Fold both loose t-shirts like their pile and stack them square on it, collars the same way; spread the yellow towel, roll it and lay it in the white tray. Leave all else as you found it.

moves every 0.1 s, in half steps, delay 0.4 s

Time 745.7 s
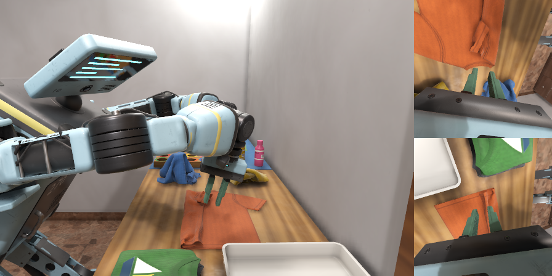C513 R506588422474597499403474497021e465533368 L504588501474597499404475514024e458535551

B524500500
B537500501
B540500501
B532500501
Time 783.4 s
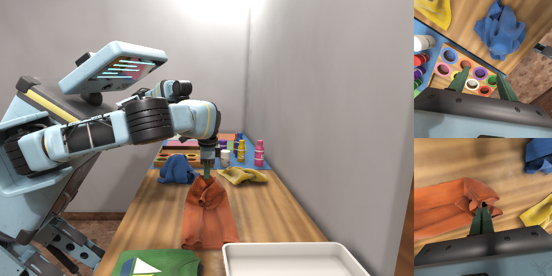C513 R503593484499598521497479598002e470529403 L475573573500600500407500464060e418536623

R500482464508500501500
R501488464508500501500
R502490462508500501500
R502492462510500500500
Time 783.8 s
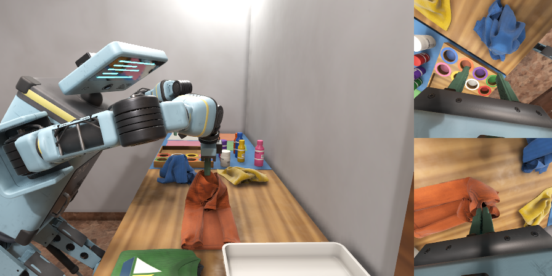C513 R504587476499596528497472596002e466528394 L475573573500600500407500464060e418537623

R501496464510500500500
R501500464508500501500
R500504464508500501500
R500508464508500501500
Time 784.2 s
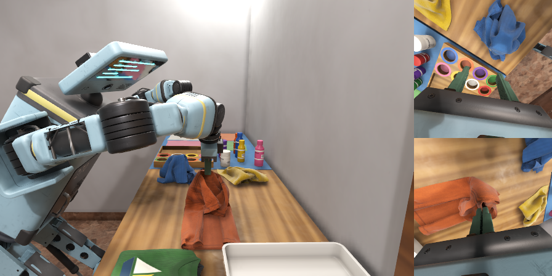C513 R504583468499594533498467594002e463529384 L475573573500600500407500464060e418537623

R502510462508500499500
R503512464508500499500
R501514468508500501500
R501512480506500501500
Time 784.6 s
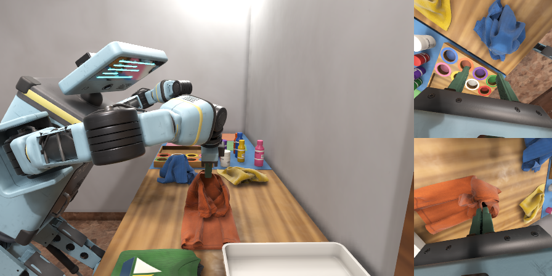C513 R504583460499592539498461592002e459532376 L475573573500600500407500464060e418537623

hold
R500500500
hold
hold
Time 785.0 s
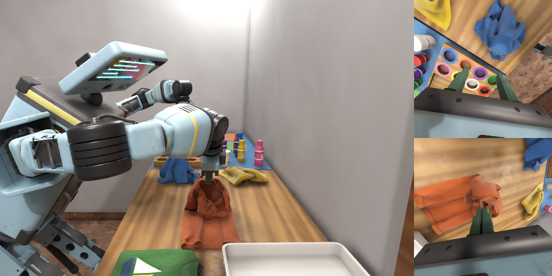C513 R504586452499589545498455589002e455537369 L475573573500600500407500464060e418537623

hold
hold
hold
hold
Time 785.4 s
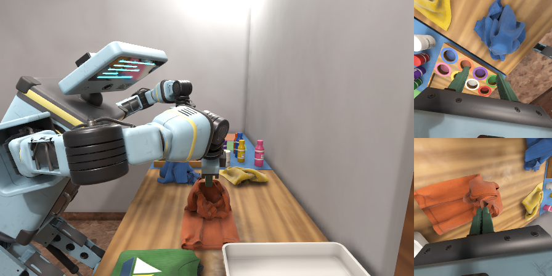C513 R505586451499589546498454589002e454538368 L475573573500600500407500464060e418537623

R500500502
R500494516496500499500e506482513
R499486530494500499500
R498484538492500499500
R498488538492500501500
R498492538492500501500
R498494540492500501500
R500498540492500499500
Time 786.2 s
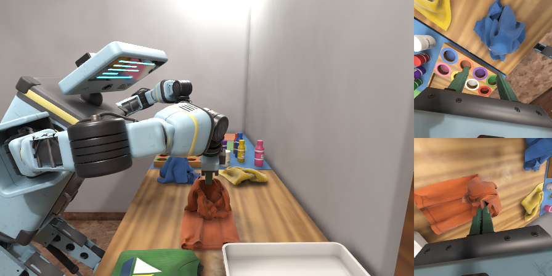C513 R505585455499590544498456590002e456535371 L475573573500600500407500464060e418537623

R500502540492500499500
R498506540492500499500
R498510538492500499500
R498514538492500501500
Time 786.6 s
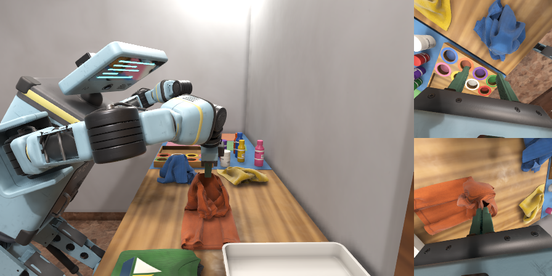C513 R504583463499593538498462593002e460531379 L475573573500600500407500464060e418537623

R500516540492500501500
R500520540492500499500
R498524538492500499500
R499526536492500499500
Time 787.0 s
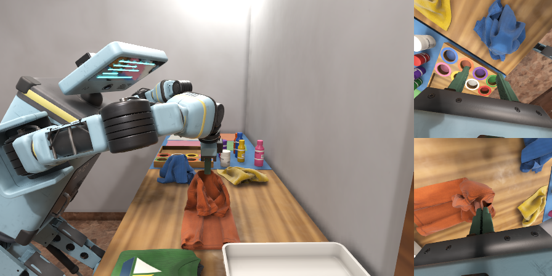C513 R504584472500595532497468595002e464529388 L475573573500600500407500464060e418537623

R499528536492500501500
R500532536490500500500
R500534536490500498500e510500552
R499534534492500499500
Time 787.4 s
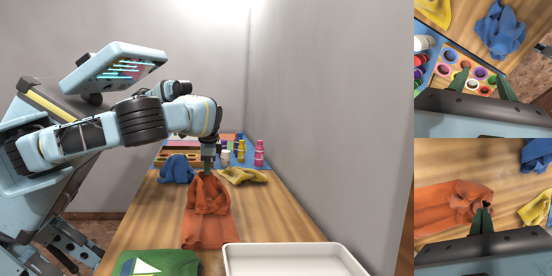C513 R503588480499597526497474597002e468529397 L475573573500600500407500464060e418537623

R499534532492502499500
R499538532492502501500
R499538532492500501500
R499538530492500499500
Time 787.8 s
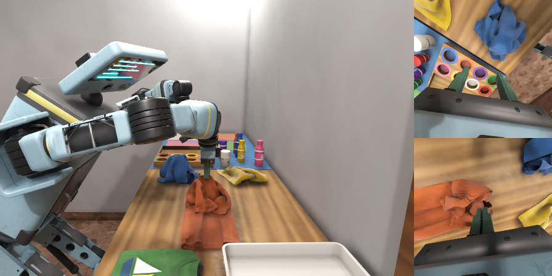C513 R503595488499598519497481598002e471529408 L475573573500600500407500464060e418537623

R500538526492500499500
R500538524490500500500
R498538526490500500500
R498534526492500499500
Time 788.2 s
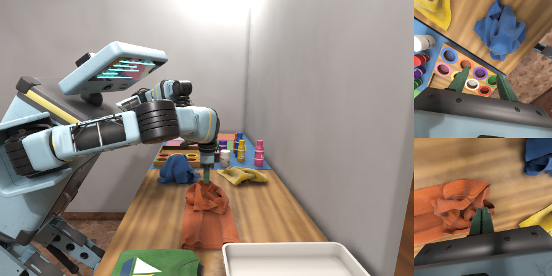C513 R503603495499599513498487599002e473532419 L475573573500600500407500464060e418537623

R499532522492500499500
R502522516494500499500
R500512512496500499500
R500506512496500499500
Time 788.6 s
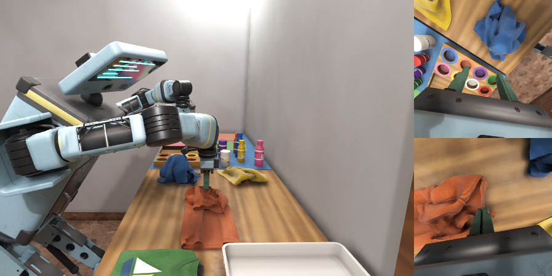C513 R503611501499600507498493600002e473537429 L475573573500600500407500464060e418537623

R500506512496500499500
hold
R500502502498500500500
hold
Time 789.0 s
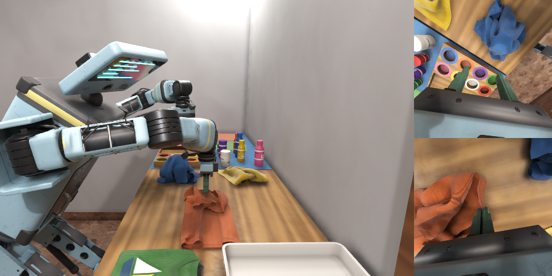C513 R503616505500600502498498600002e473540435 L475573573500600500407500464060e418537623

hold
R500498500500500500510
R500498500500500500513
R500498500
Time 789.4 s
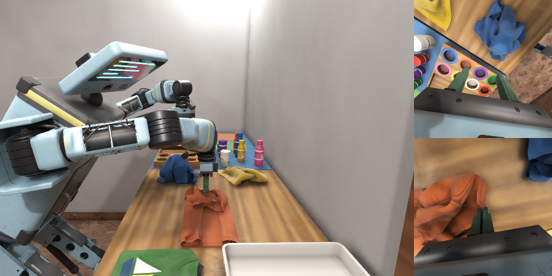C513 R503617507500600500498500600002e473541438 L475573573500600500407500464060e418537623

R500498500500500500507
R500496502
R500494502
R500486500
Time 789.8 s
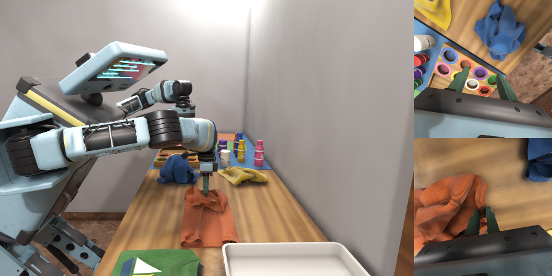C513 R503617507500600500498500600015e473540438 L475573573500600500407500464060e418537623

R498476500
R498470500
R498470500
R498470500
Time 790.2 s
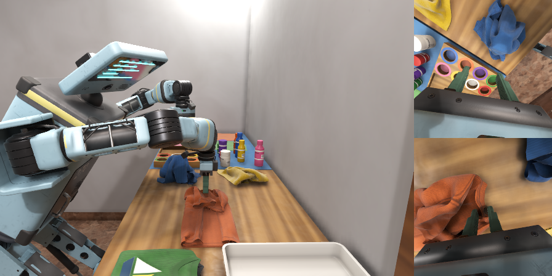C513 R503616507500600500498500600022e472540438 L475573573500600500407500464060e418537623

R496472497
R481476489501500496500
R465476480500500490503
R457478477500500486500
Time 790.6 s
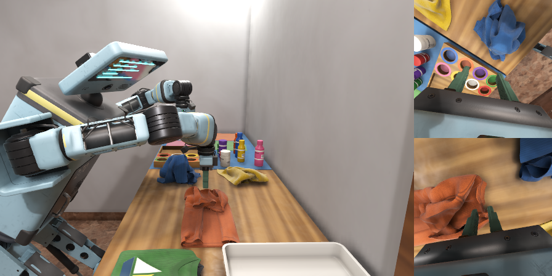C513 R502610507500600500498500600022e472537438 L475573573500600500407500464060e418537623

R457480475500500486504e489452466
R457480475500500488500e486452470
R457478475500500488500
R457480475500500488500
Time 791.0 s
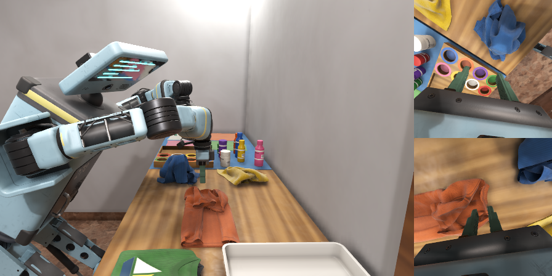C513 R498605505504600500498500600023e471531433 L475573573500600500407500464060e418537623

R457480475500500488504
R455478477500500486500
R457478477500500486500e487474478
R457480475500500488500e494490475
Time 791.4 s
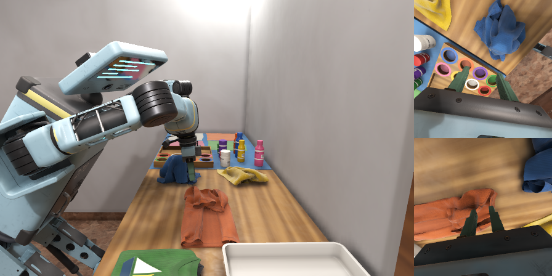C513 R489600499514599501498500600027e469521426 L475573573500600500407500464060e418536623

R460480474500500488503e498498475
R459480476500500488500e499500478
R461480478500500488500e501504482
R476490486e501506492
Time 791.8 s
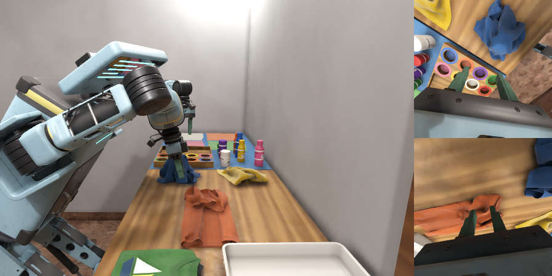C513 R479595494524597501497500600031e465513421 L475573573500600500407500464060e418537623

hold
R500500500
hold
R500500500500498500500
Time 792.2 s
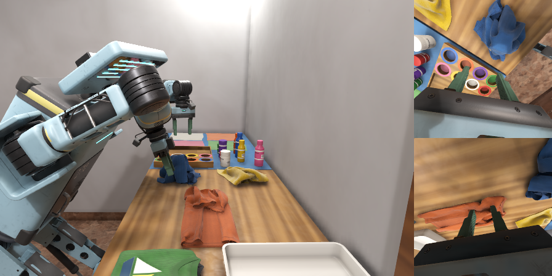C513 R470591489533594501497500600034e465513416 L475573573500600500407500464060e418537623

R511500494498486502500
R522502487495474505503
R529502484493468507500
R527502484493466507500
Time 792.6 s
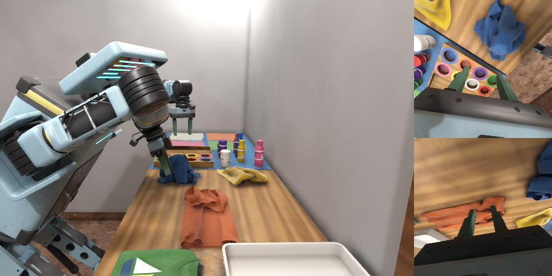C513 R469590488534594501497500600034e465514416 L475573573500600500407500464060e418537623

R526502486493466507500
R524502486495466507500
R524502488495468507500
R524504488493468507503
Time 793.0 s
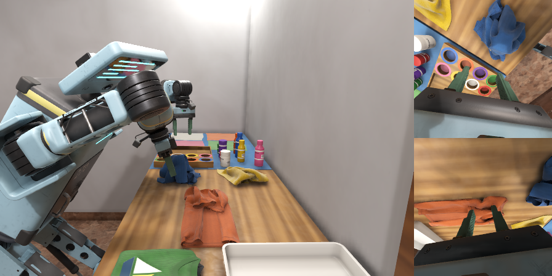C513 R474591486530595504478503598037e466516411 L475573573500600500407500464060e418537623

R522504489493466507500e501510482
R522506489495466507500
R520506489495466507500
R520506489493468507500
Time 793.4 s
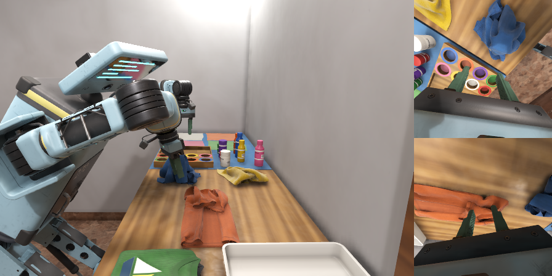C513 R479591483524597506455505589038e467520404 L475573573500600500407500464060e418537623

R520506489493468507500
R520508491493466507503
R518508491495466507500
R515508492495466507503
